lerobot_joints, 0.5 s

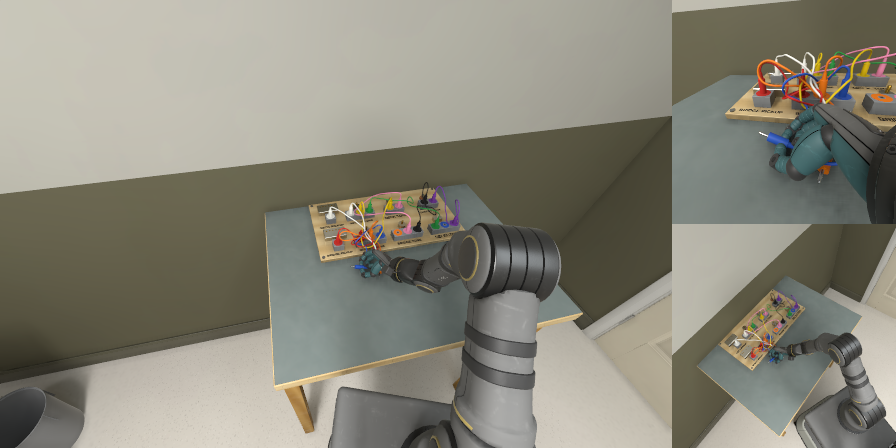R joints 1 38 3 117 109 44 -92, 488 170 -1, -12 72 -68, 98 18 1, 0, tips 15 30 90, 15 49 91, 5 37 60. Torso joints 540. Base. Camera 20 170 654, 69 10 -71, 15 -99 0
{"j1.pos": 1.1, "j2.pos": 38.3, "j3.pos": 2.6, "j4.pos": 117.1, "j5.pos": 109.0, "j6.pos": 44.1, "j7.pos": -92.5, "grip.pos": 0, "thumb_x.pos": 14.9, "thumb_y.pos": 30.0, "thumb_z.pos": 89.5, "index_x.pos": 15.4, "index_y.pos": 49.3, "index_z.pos": 90.6, "middle_x.pos": 5.1, "middle_y.pos": 36.6, "middle_z.pos": 59.6, "t1.pos": 540.3, "forward.pos": 0.0, "left.pos": 0.0, "turn_left.pos": 0.0}

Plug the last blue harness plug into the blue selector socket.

{"j1.pos": 1.2, "j2.pos": 36.1, "j3.pos": 2.6, "j4.pos": 117.9, "j5.pos": 107.1, "j6.pos": 43.7, "j7.pos": -89.9, "grip.pos": 0, "thumb_x.pos": 15.7, "thumb_y.pos": 40.2, "thumb_z.pos": 84.7, "index_x.pos": 17.3, "index_y.pos": 40.8, "index_z.pos": 86.4, "middle_x.pos": 4.9, "middle_y.pos": 36.7, "middle_z.pos": 55.6, "t1.pos": 540.2, "forward.pos": 0.0, "left.pos": 0.1, "turn_left.pos": 0.0}
